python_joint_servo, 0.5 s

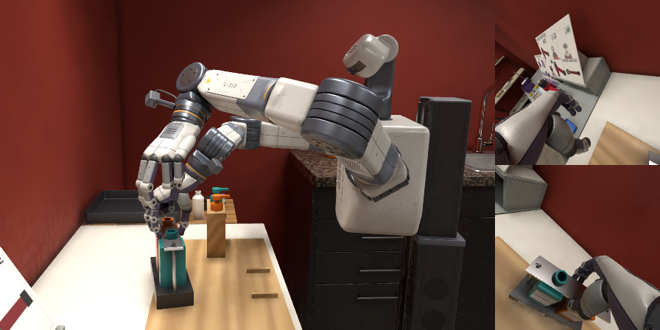R joints 94 -6 -89 83 -123 76 -108, 531 206 949, 3 2 -100, 93 37 4, 35, tips 16 21 124, 24 70 126, 7 70 125, -10 42 56, -22 42 51. L joints 146 62 -128 110 81 -106 105, 478 414 1088, 0 0 -100, -34 -94 0, 52, tips 15 -13 124, 24 -81 126, 7 -80 125, -10 -40 66, -21 -39 60. Torso joints 610. Base. Camera 233 1191 1317, 12 -97 -20, -99 -12 2
right.servo_j([1.636, -0.103, -1.555, 1.445, -2.150, 1.331, -1.892])
right.gripper.move(0.035)
right.move_thumb(0.016, 0.021, 0.124)
right.move_index(0.024, 0.070, 0.126)
right.move_middle(0.007, 0.070, 0.125)
right.move_ring(-0.010, 0.042, 0.056)
right.move_little(-0.022, 0.042, 0.051)
left.servo_j([2.555, 1.076, -2.242, 1.928, 1.416, -1.858, 1.828])
left.gripper.move(0.052)
left.move_thumb(0.015, -0.013, 0.124)
left.move_index(0.024, -0.081, 0.126)
left.move_middle(0.007, -0.080, 0.125)
left.move_ring(-0.010, -0.040, 0.066)
left.move_little(-0.021, -0.039, 0.060)
torso.move(0.610)
base.move(0.000, 0.000, 0.000)

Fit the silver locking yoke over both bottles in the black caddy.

right.servo_j([1.635, -0.104, -1.555, 1.441, -2.144, 1.333, -1.895])
right.gripper.move(0.020)
right.move_thumb(0.016, 0.026, 0.123)
right.move_index(0.024, 0.067, 0.125)
right.move_middle(0.007, 0.067, 0.124)
right.move_ring(-0.011, 0.043, 0.056)
right.move_little(-0.021, 0.041, 0.052)
left.gripper.move(0.054)
left.move_thumb(0.015, -0.012, 0.124)
left.move_index(0.024, -0.082, 0.126)
left.move_middle(0.007, -0.081, 0.125)
